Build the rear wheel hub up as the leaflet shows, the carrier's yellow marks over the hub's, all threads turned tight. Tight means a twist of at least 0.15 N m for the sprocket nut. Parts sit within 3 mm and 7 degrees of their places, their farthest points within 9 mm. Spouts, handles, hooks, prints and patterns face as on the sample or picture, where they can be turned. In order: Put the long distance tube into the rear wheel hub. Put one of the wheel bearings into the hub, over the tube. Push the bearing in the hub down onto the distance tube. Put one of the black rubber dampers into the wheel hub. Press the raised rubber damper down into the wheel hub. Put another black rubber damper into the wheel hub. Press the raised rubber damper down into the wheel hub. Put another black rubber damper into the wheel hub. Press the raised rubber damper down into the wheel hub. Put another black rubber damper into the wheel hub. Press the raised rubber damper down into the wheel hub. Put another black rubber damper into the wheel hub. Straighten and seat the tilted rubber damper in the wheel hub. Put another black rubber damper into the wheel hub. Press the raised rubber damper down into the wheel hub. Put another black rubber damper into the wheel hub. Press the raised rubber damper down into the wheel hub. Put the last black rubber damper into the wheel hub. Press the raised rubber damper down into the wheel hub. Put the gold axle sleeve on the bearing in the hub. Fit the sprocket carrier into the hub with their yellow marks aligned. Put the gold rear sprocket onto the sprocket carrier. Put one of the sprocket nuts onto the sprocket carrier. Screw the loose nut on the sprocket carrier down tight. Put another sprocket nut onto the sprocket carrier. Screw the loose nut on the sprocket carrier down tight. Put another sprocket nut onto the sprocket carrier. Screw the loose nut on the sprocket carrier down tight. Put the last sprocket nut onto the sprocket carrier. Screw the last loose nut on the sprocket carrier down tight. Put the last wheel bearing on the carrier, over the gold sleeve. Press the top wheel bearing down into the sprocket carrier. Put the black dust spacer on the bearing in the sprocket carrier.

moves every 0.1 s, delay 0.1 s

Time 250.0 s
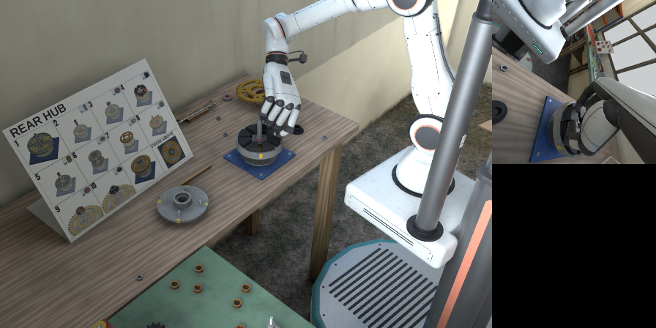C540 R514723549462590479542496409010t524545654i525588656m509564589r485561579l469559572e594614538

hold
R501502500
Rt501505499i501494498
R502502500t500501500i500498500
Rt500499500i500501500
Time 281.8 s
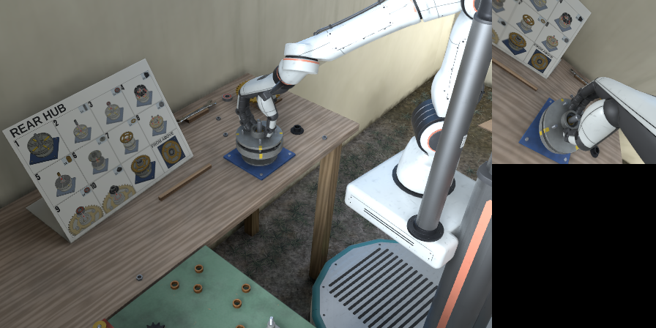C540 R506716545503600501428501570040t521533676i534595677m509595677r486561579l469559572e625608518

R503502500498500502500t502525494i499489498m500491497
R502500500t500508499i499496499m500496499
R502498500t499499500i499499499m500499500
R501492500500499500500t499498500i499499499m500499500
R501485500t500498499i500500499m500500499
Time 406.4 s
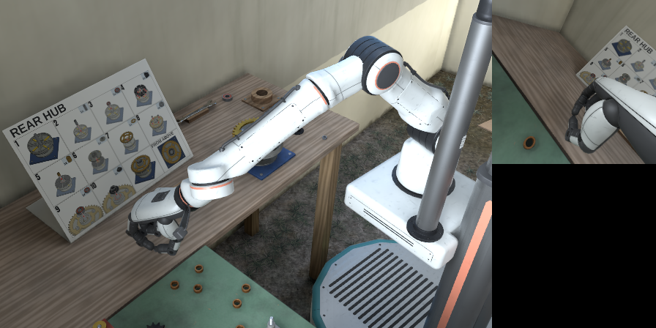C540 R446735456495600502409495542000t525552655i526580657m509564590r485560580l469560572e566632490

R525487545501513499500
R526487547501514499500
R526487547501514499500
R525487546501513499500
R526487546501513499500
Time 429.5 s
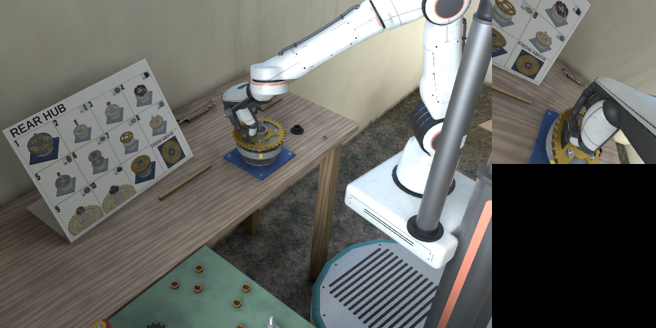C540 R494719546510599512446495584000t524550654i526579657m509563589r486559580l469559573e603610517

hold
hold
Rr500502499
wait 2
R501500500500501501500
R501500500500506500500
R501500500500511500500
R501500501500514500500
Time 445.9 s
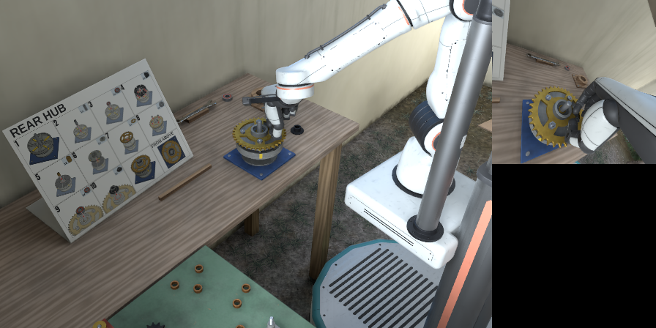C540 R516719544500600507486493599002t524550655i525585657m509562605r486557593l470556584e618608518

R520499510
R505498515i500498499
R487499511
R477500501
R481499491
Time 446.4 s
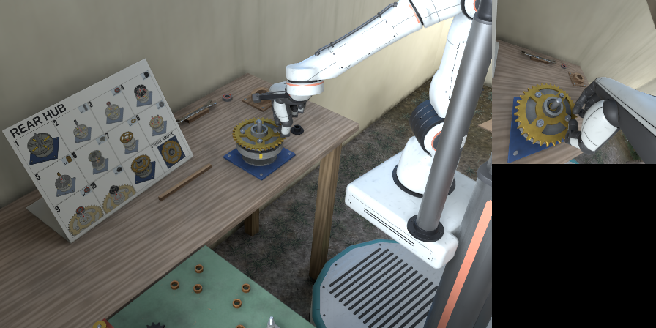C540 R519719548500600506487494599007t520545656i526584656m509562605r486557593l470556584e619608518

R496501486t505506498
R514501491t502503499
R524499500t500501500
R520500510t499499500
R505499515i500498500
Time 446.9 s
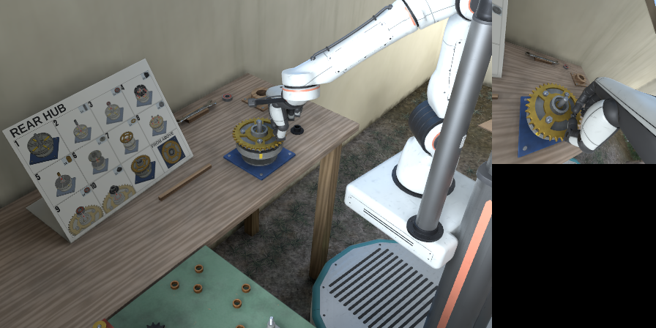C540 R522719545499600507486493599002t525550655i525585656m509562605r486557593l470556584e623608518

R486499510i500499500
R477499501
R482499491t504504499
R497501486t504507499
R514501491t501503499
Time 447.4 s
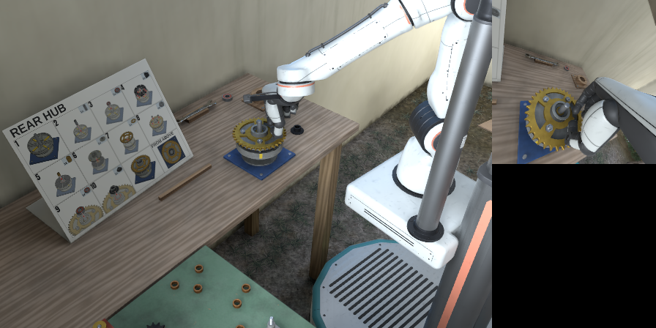C540 R515719545500600507486493599003t524549655i525584657m509562605r486557593l470556584e617608518

R524499500
R520500510t500499500
R504499515
R486499511
R477499501
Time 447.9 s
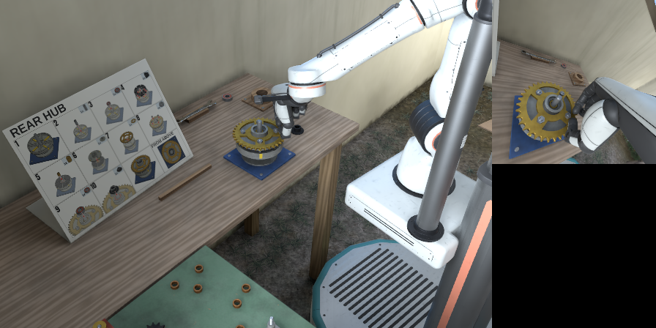C540 R521719548499600507487493599004t523547655i525584657m509562605r486557593l470556584e621608518

R482499491t504504499
R496501486t504507498
R514501491t501503499
R524500500t500501500
R520500510t499499500
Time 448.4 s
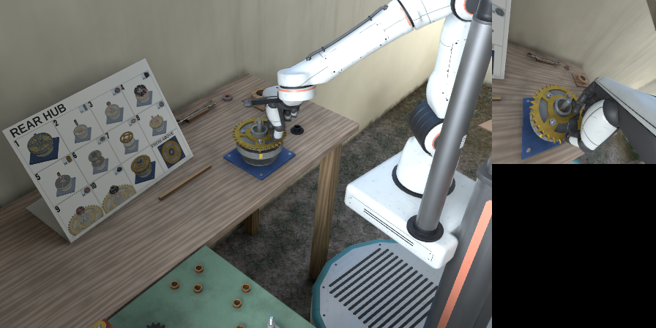C540 R519719544499600507486492599002t525550654i525586657m509562605r486557593l470556584e621608518

R504499515
R487499511
R478499501
R482499491t504504499
R496501486t505506499
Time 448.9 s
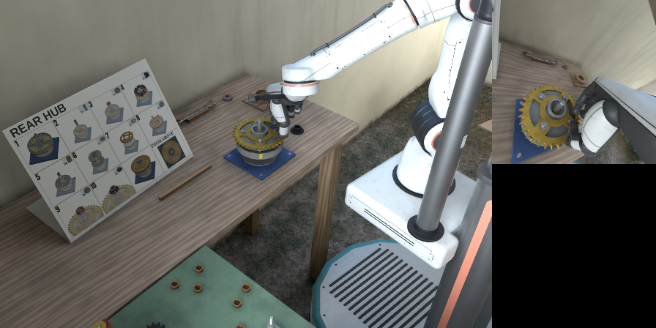C540 R516719547499600507486493599007t522545656i525584657m509562605r486557593l470556584e617608518

R514501490t502503499
R524499499
R520500511t499500500
R505499516t499499500
R487499511
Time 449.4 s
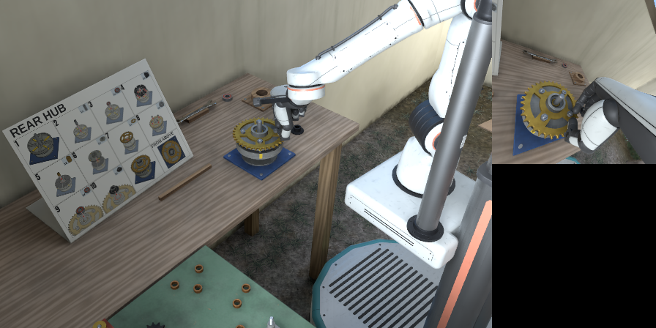C540 R522719547499600507486493599002t525550654i525585657m509562605r486557593l470556584e623608518

R477499501
R482500491
R496501486t505507499
R514501490t502503499
R524499499t500501500
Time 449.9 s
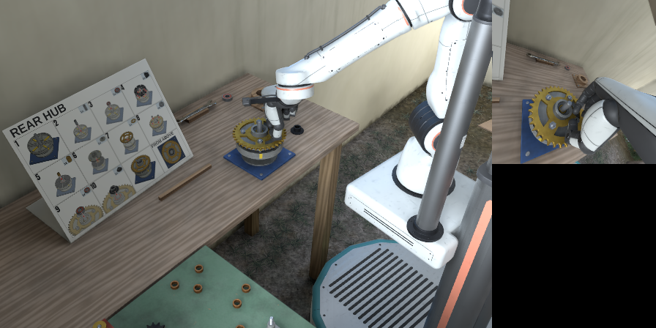C540 R516719544500600507486493599002t525550655i526585657m509562605r486557593l470556584e618608518

R520500510t499499500
R504499516
R487499511
R478499501
R482499491t504504499
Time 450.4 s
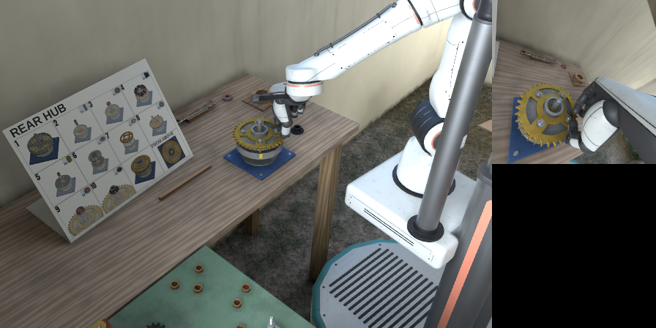C540 R519719548500600506486494599007t520545656i525584657m509562605r486557593l470556584e619608518

R496501486t505506498
R514501491t502503499
R524500500t500501500
R520500510t499500500
R504499515
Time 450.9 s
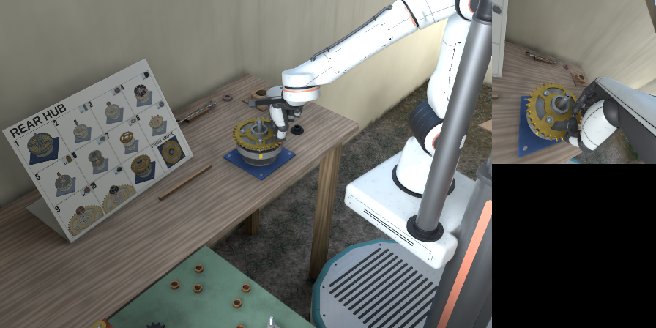C540 R520719544499600507486493599002t525550654i525586657m509562605r486557593l470556584e621608518

R487499510
R478499501
R482499491
R496501486t505506499
R514501491t502503499
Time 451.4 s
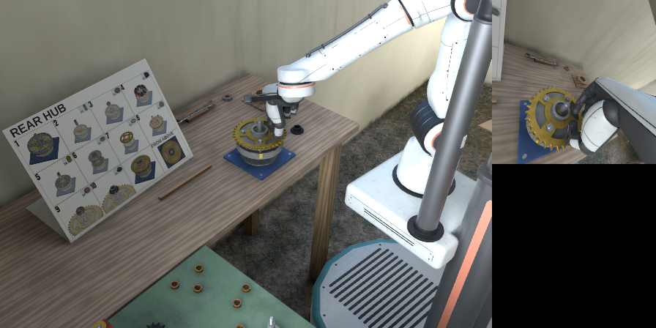C540 R515719545500600507486493599003t524549655i525584657m509562605r486557593l470556584e616608518

R524499499t501500500
R521500502t499499500
R509500500
hold
hold
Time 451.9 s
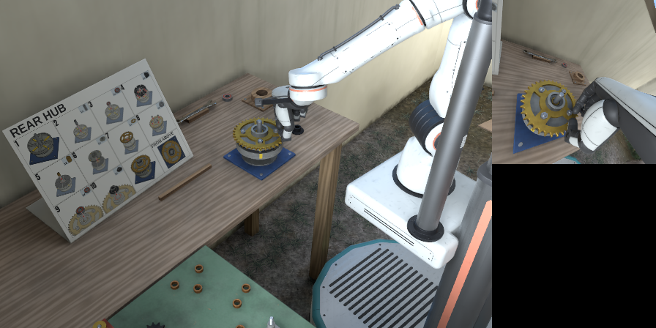C540 R522719544499600507486493599002t525549655i525584657m509562605r486557593l470556584e623608518

R500499509
R497499517
R486499512
R477499501
R481499491t504504499
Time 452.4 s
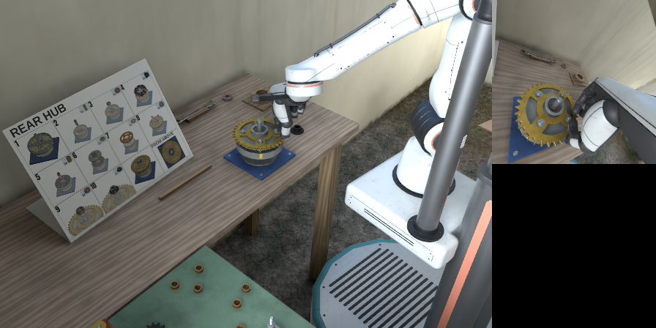C540 R519719548500600506486494599007t520544656i525584657m509562605r486557593l470556584e618608518

R496501486t505506498
R515500490t502503499
R525499499t500501500
R520500510t499500500
R504499515
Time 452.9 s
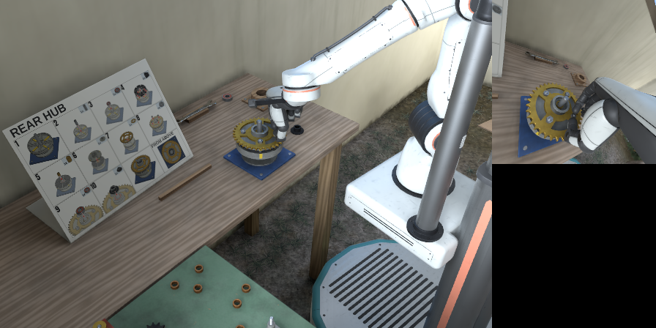C540 R522719545499600507486493599002t525550655i525585657m509562605r486557593l470556584e623608518

R486499510
R477500501
R482500492
R497501487t504505499
R514500490t501502499
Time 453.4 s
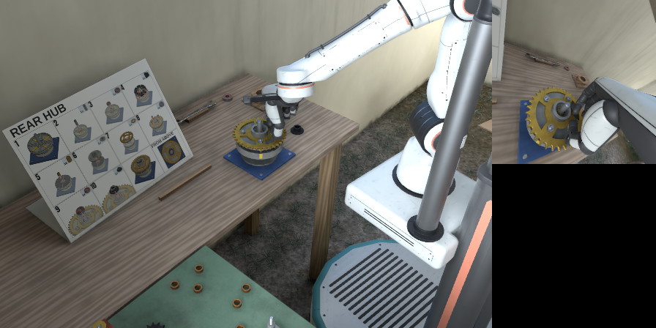C540 R515720545500600507486493599003t524549655i525584657m509562605r486557593l470556584e616608518

R524499499
R521500510
R506499515t500499500
R487499511
R477500501
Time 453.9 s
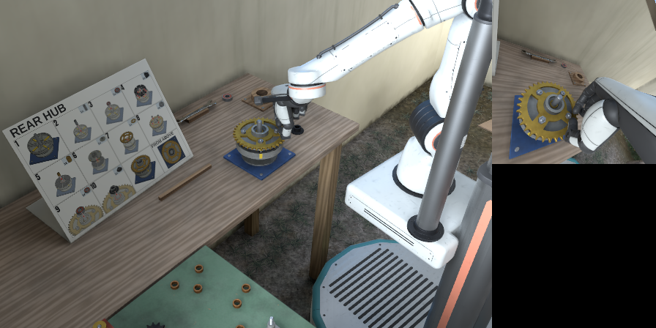C540 R521719548499600507486493599005t523547655i525585657m509562605r486557593l470556584e621608518

R482500491t503504499
R497501486t503506499
R515500491t500502500
R524499500
R519500510
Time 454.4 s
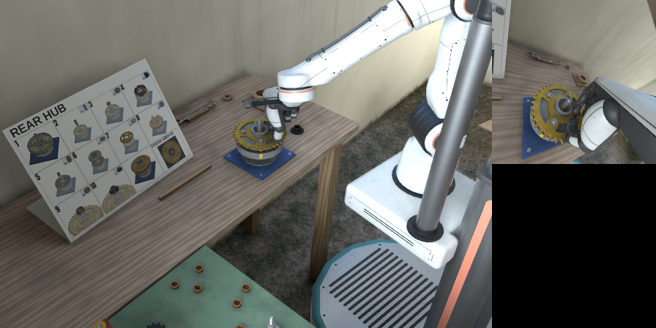C540 R519719544499600507486492599003t525550655i525587658m509562605r486557593l470556584e621608518

R504500515i500497499
R487499510i500499500
R478499501
R482500492
R497501486t504505498
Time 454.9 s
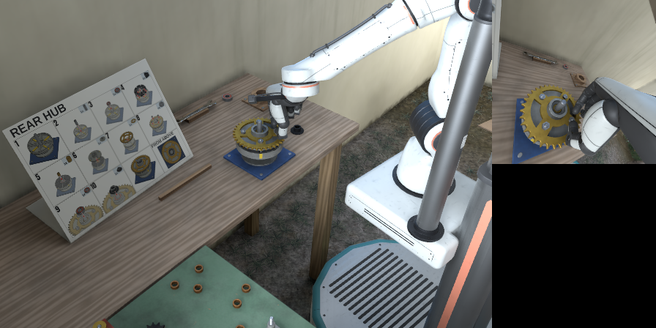C540 R516719547499600507486493599005t523547656i525584657m509562605r486557593l470556584e616608518

R514500490t501501499
R524499499
R519500510
R506500515
R487499511
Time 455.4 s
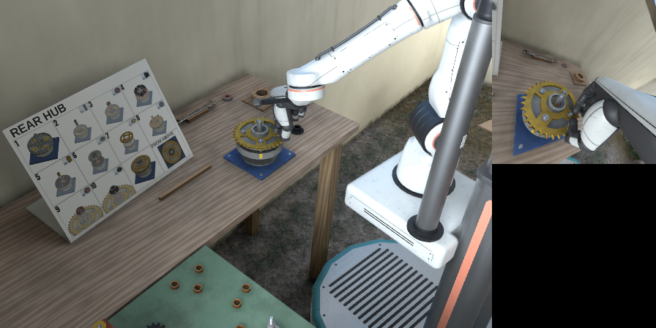C540 R522720546499600507486493599003t525549654i525585657m509562605r486557593l470556584e623608518

R478499502
R482500491t503504499
R497501486t504506499
R514500491t501502500
R524499499
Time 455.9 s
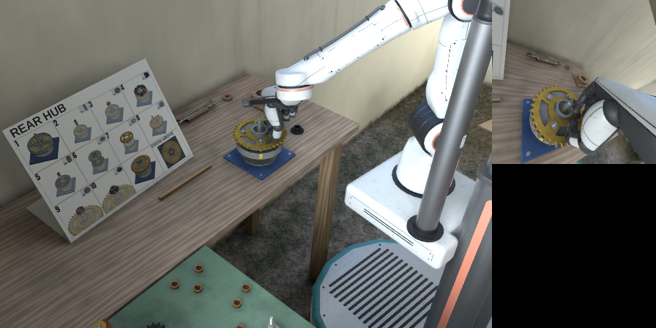C540 R516720544500600507487493599003t525549655i525585657m509562605r486557593l470556584e616608518

R520500504
R509501505t499499500i500497499
R501500504
hold
R501499501
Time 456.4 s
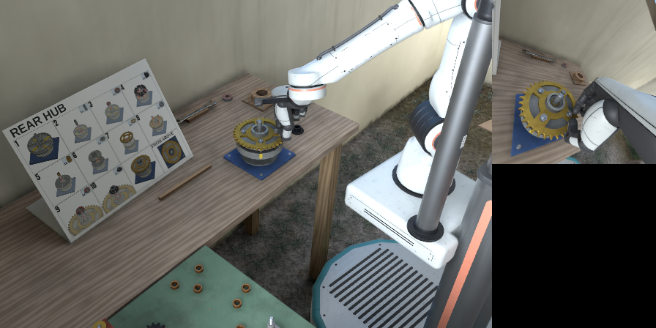C540 R522720545499600507487493599003t524549655i525584657m509562605r486557593l470556584e623608518

hold
R500499501500499500500
R498499501500493500500
R496499501499486500500
R496499501499483500500
R496498502499482500500
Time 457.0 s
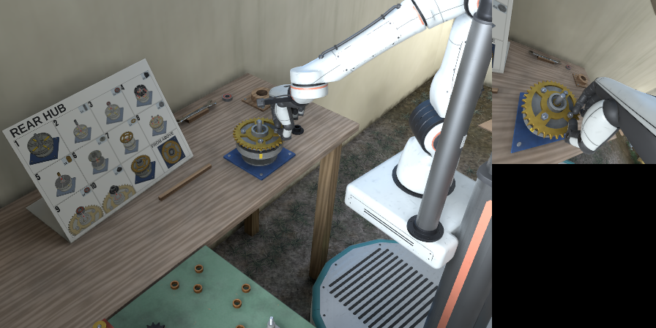C540 R521720546499600506476494597003t524549655i525584657m509562605r486557593l470556584e625608519

R495498502499482500500
R495499502500484501500
R497499501500490501500
hold
hold
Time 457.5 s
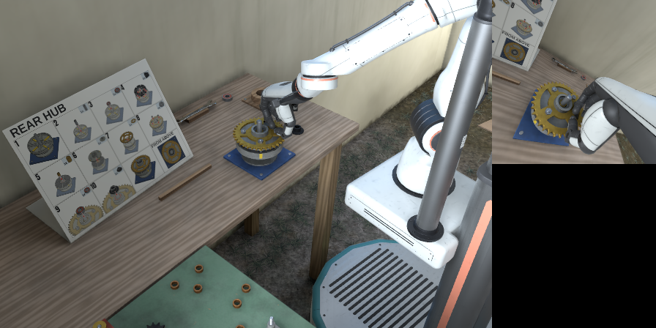C540 R518719546498600505449495586003t524549655i525584657m509562605r486557593l470556584e633609518

Rt500503500i500497500
Rt500505500i500495500
Ri500495500
Rt500499500i501494500
Ri501494499
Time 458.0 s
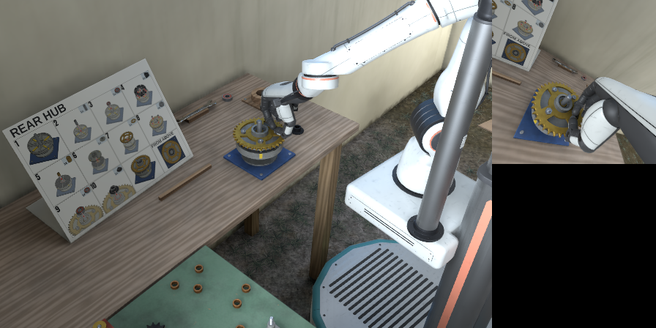C540 R518719546498600505449495586000t524551655i526580658m509561605r486557593l470556584e633609518

Rt501504498i501496498
Rt502514494i502489493m500500497r500500497l500500497
Rt503521489i504483488m500500495r500500496l501500496
Rt502518491i503485490r500500496
Rm500500495r500500496l501501496
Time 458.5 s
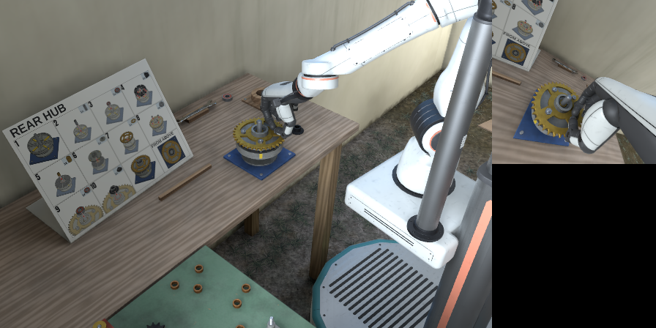C540 R518719546498600505449495586000t524551655i526579658m509562601r486557590l470556581e633609518

Rm500500496r500500496
Rt503518491i503484490m500500496r500501496l501501497
Rm500500496r500501496l500501497
Rm500500496r499501496l500501497
Rt503519490i504483489m500500496r499501496l500501497
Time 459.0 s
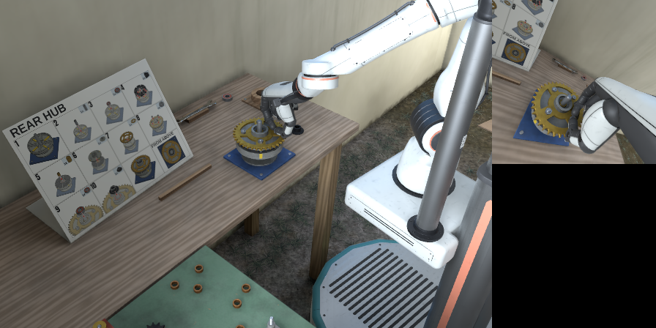C540 R518719546498600505449495586000t524551655i526579658m509562594r486558584l470558575e633609518

Rt503522489i504481487m500501496l500501497
Rt504523488i505480486r500502498
Rm500502498r500502498l500501499
hold
Rr499502499
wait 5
R501500501500505500500
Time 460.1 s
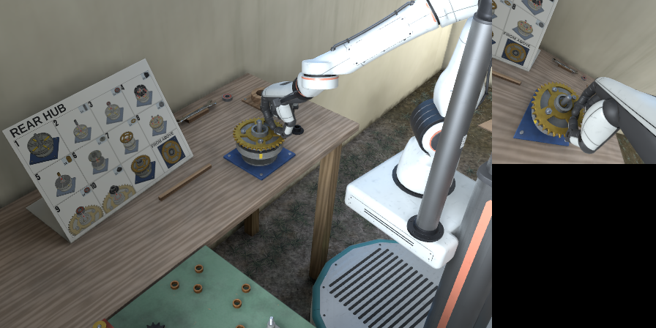C540 R518719546498600505449495586000t524551655i526579658m509564589r485561580l469559572e633609518

R501500501500511500500
R501500501500514500500t504524487i505479485
R501500501500515500500
R501500501500514500500
R501500501500513500500
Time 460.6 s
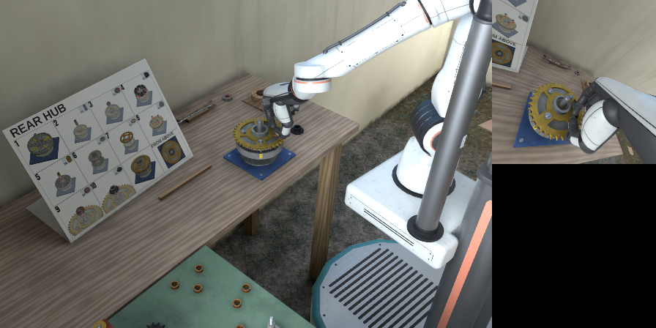C540 R518719546499600505469495595000t523551655i526579658m509564589r485561580l469559572e625608518

R501500501500508500500
hold
R501500501500501500500
hold
Rt504518491i503483489
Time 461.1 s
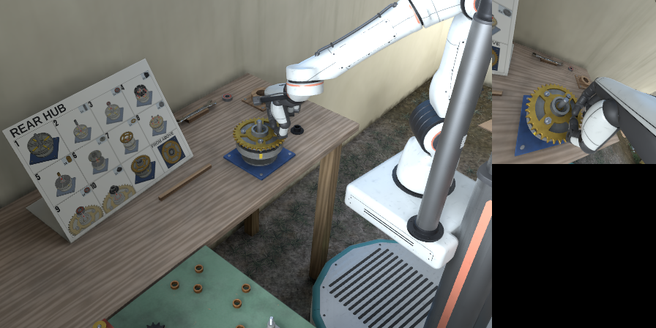C540 R518719546499600505478495597000t522551655i526579658m509564589r485561580l469559572e623608518

Rt501506498i501494497
Rt499499500i495502501
Rt499498500i491505501
Rt500497500i497503500
Rt500497500i499503500
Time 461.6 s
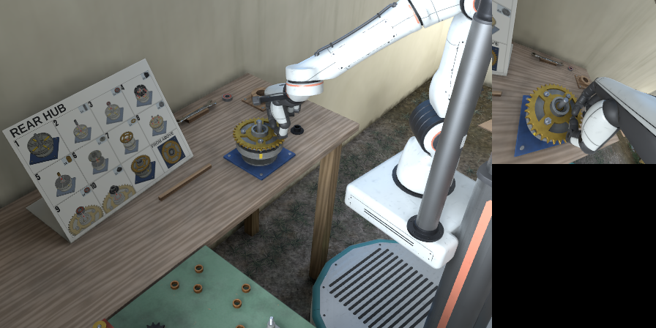C540 R518719546499600505478495597001t522550655i526580658m509564589r485561580l469559572e623608518

Ri499503500m500499502r500499501l500499501
R501499500t501501500m500499508r500497504l501497504
Rt502502500i500501499m500499508r500498504l501496505
Rm500501507r500498509l501498507
Rm500501505
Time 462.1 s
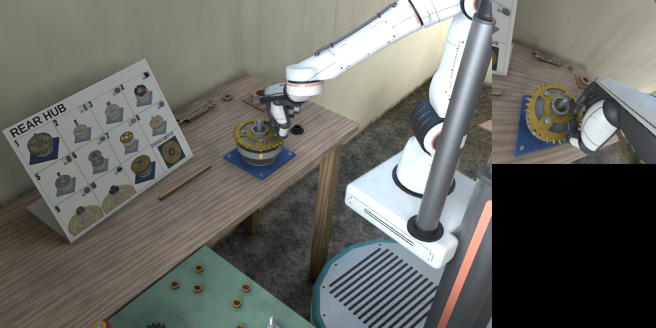C540 R518719546499600505478495597003t524549655i525584657m509563597r486558586l469555578e623608518

Rt500501500m500500503r500499506l501500503
Rm500500503r500500503l501500502
R501498501i500499500m499500503r500500503l501500502
R501488501l501500503
R500478503t501497500i500502500m500500503
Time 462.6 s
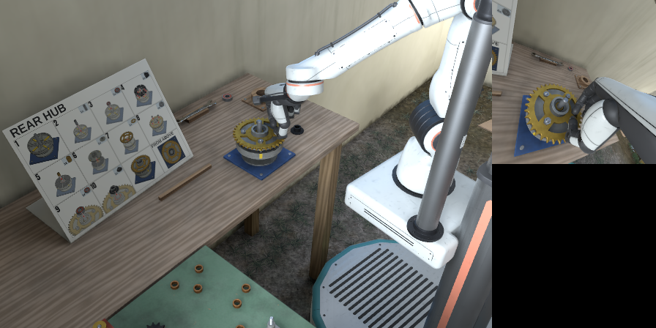C540 R518717546499600505478495597002t524550655i525584657m509563602r486557593l470555583e624608518

R494477516500502500500t500491500i499508500r500500501
R487484532500505500500t499486500i498513499m500499502
R482495544499507500500t499488501i498512499
R481504548500507500500i499507500
R481510550500507500500t500498499
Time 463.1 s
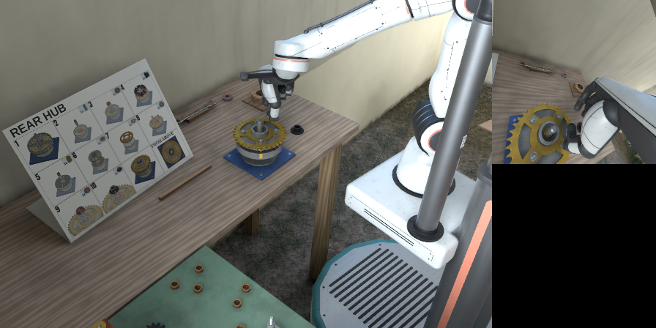C540 R511711563500600504487496599024t523535656i524598656m509562605r486557594l470555584e616608519

R480512550501507500500
R480513549501507501500t500500499
R481514548501506501500
R481514549501507501500
R481514548501507501500
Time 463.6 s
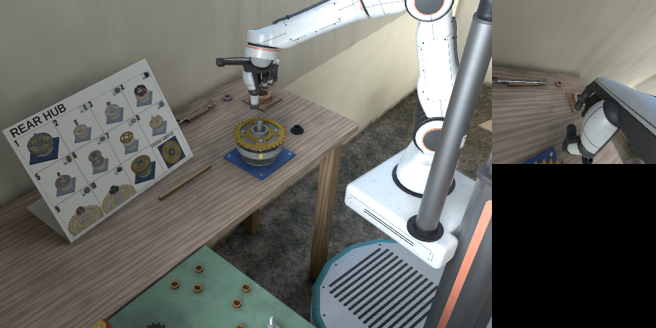C540 R500719590501600502499498600024t523535655i524599657m509562605r486557594l470555584e595612527

R481514548501507501500
R481515548501507501500
R481515547502506501500
R483515543502506501500
R486515537501506501500
